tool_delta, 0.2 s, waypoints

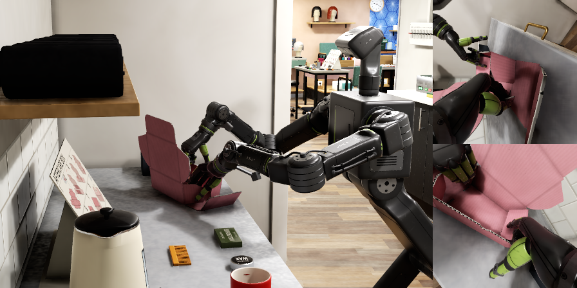R -76 515 2058, 0 99 12, -85 6 -52, 73, tips 15 -12 123, 17 109 123, 6 43 74, -10 40 66, -21 39 60. L -58 547 1833, -59 80 -8, 14 1 -99, 0, tips 15 -40 125, 21 -52 125, 4 -54 125, -13 -53 122, -28 -51 109. Base. Camera 576, 0 20 98, 100 0 0

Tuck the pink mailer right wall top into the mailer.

R490507507499500496499t500500500i497496501m500500500r500500500l500500500 L505504507499502499500t510466483i498522488m501506498r502505498l502504498 B500500500
